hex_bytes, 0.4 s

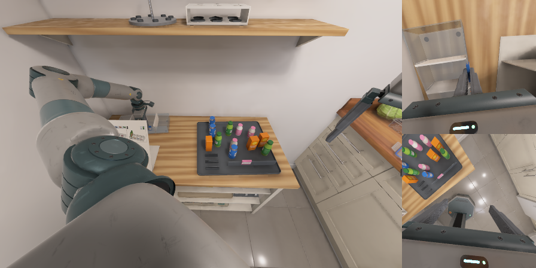R 389 260 183, 0 100 0, 71 0 -71, 128. L -375 651 669, -1 100 0, 8 0 -100, 8. Base. Head 45 47. Camera 717, 0 73 68, 100 0 0

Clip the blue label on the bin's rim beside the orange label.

8008008008008008000008008008007FA802803C98800800800800800
